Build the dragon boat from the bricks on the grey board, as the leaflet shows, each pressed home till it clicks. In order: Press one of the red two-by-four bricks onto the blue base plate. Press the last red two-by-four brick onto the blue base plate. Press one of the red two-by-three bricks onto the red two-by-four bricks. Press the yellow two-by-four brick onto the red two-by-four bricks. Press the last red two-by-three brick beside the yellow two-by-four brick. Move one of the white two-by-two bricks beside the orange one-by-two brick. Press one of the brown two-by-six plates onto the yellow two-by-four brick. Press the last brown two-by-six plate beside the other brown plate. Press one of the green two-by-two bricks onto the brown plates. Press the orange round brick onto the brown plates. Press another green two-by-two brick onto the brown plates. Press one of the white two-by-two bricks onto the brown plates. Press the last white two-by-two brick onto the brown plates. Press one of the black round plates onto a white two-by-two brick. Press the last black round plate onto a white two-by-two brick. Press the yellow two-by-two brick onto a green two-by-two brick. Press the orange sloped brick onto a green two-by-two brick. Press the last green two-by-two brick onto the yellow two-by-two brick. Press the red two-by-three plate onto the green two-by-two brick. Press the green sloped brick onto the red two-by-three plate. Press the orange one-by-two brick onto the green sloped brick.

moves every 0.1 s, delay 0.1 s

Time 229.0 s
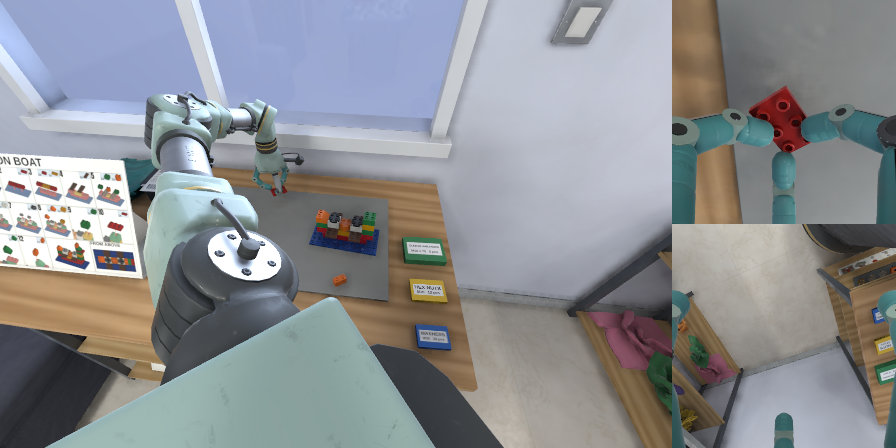C546 R604558242500600500449500586142t500418647i571541647m429541647e616521177 L450638416500600500542500409022t500522632i514491632m484490631e430555353 E559546

L550472467500514500500
L552472466500515500500m504502498
L553472466499515500500
L553474466499515500500
L554476465499516500500i496504497
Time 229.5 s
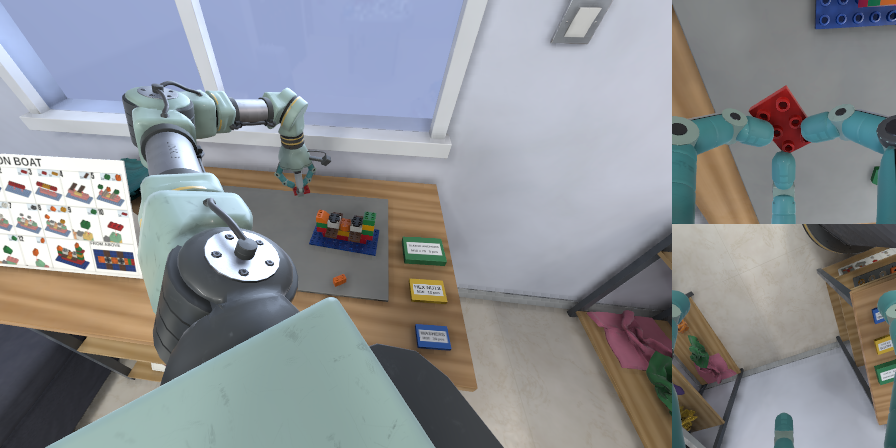C546 R604558243500600500449500586142t500418647i571541647m429541647e615521177 L474626401499600500521500402022t500522632i514491632m484490631e427551351 E559546

L555481464500516499500i497503498
L556484464500515499500
L557488463500515500500
L557490463500515500500
L556492463499515500500
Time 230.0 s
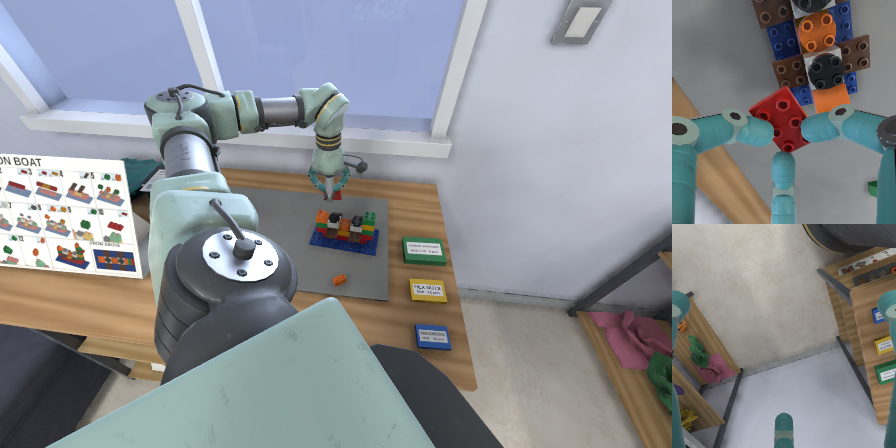C546 R604558243500600500449500586142t500418647i571541647m429541647e615521177 L498620386500600501497501400022t500522632i514491632m484490631e435555355 E559546

L554493465499514500500
L548495469500513500500e538511514
L540497474500510500500
L528502481500507499500
L518506487
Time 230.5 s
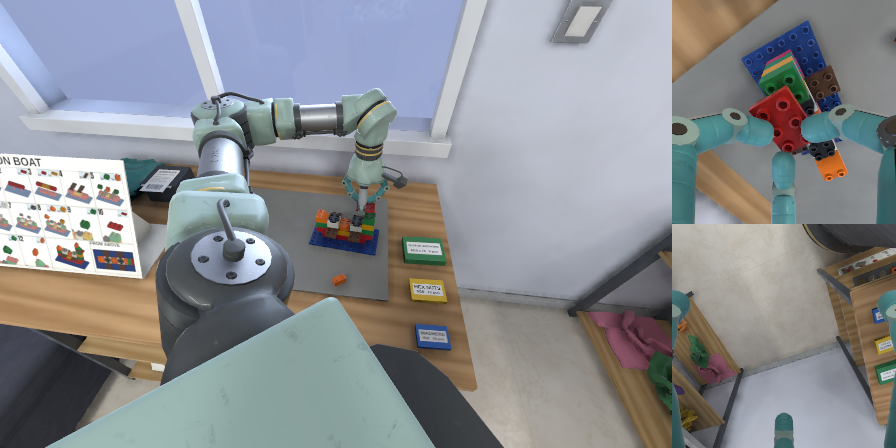C546 R604557243500600500449500586142t500418647i571541647m429541647e615521177 L518618374500600500480500402022t500522632i514491632m484490631e448559360 E559546

L508506493500502499500
L503503496500501500500
hold
hold
hold
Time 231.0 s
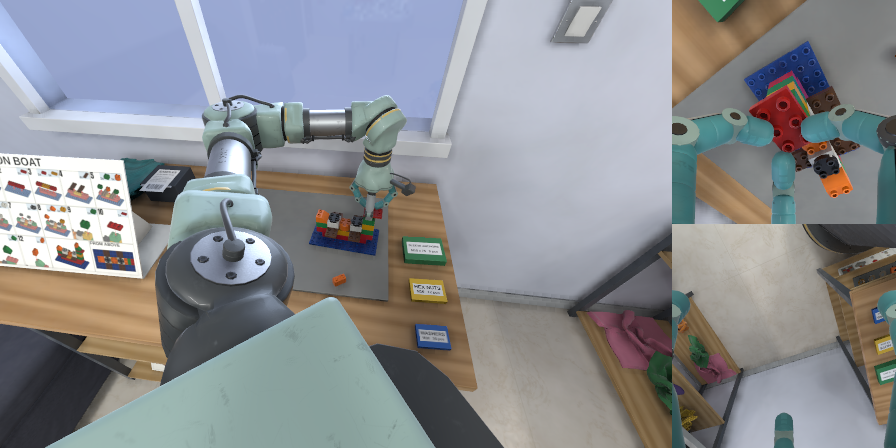C546 R604557243500600500449500586142t500418647i571541647m429541647e615521177 L520620373500600500478500402022t500522632i514491632m484490631e450560361 E559546

L500502500499503498500
L500504501499505497500
L500504501499504497500
hold
hold
Li498503499m504502497
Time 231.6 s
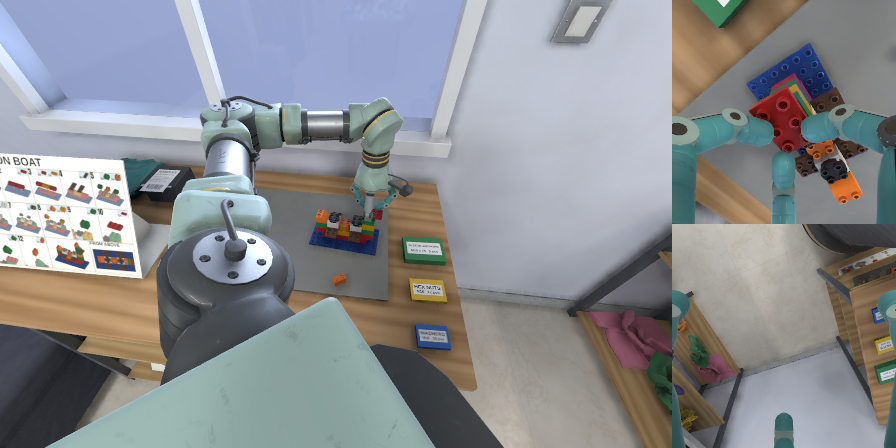C546 R604557243500600500449500586142t500418647i571541647m429541647e615521177 L520622373503600499474500403022t500522632i514491632m484490631e449560361 E559546

hold
L499499499
L499500499
L499501500500501500500
L499501499
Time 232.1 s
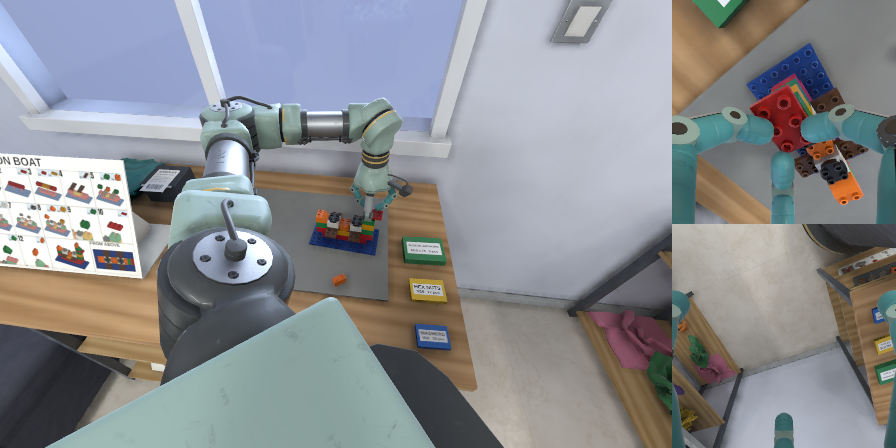C546 R604557243500600500449500586142t500418647i571541647m429541647e615521177 L520622373503600499474500403022t500522632i515491633m485490631e449560361 E559546

L500501499
Li496503497m504503497
L501501499t500496498i495504497
L500501499t500495498m505504497
L500501500i494504496m506504496
